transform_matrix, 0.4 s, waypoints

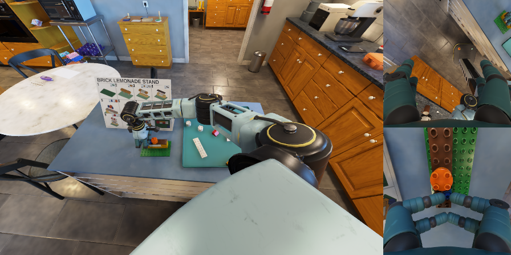R 531 -101 61, 0 2 -100, -75 66 1, 5, tips 19 -10 109, 19 11 109, -19 6 107, -19 -6 107. L 353 355 564, 0 0 -100, 0 -100 0, 112, tips 19 66 131, 19 -66 131, -19 -66 131, -19 66 131. Base. Head -41 52. Camera 107 -47 647, 46 -40 -79, -66 -75 0
right matrix: -0.657 -0.754 -0.002 0.531 -0.753 0.657 0.020 -0.101 -0.014 0.014 -1.000 0.061; gripper: 0.005; thumb: 0.019 -0.010 0.109; index: 0.019 0.011 0.109; middle: -0.019 0.006 0.107; ring: -0.019 -0.006 0.107
left matrix: 1.000 0.000 -0.001 0.353 0.000 -1.000 -0.002 0.355 -0.001 0.002 -1.000 0.564; gripper: 0.112; thumb: 0.019 0.066 0.131; index: 0.019 -0.066 0.131; middle: -0.019 -0.066 0.131; ring: -0.019 0.066 0.131
base: 0.000 0.000 0.000
head: -0.722 0.915

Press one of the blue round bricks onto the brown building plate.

right matrix: -0.651 -0.759 -0.003 0.531 -0.759 0.651 0.019 -0.101 -0.012 0.014 -1.000 0.061; gripper: 0.004; thumb: 0.019 -0.011 0.109; index: 0.019 0.013 0.109; middle: -0.019 0.007 0.107; ring: -0.019 -0.007 0.107
left matrix: 1.000 0.000 -0.003 0.355 0.000 -1.000 -0.001 0.355 -0.003 0.001 -1.000 0.564
head: -0.719 0.915
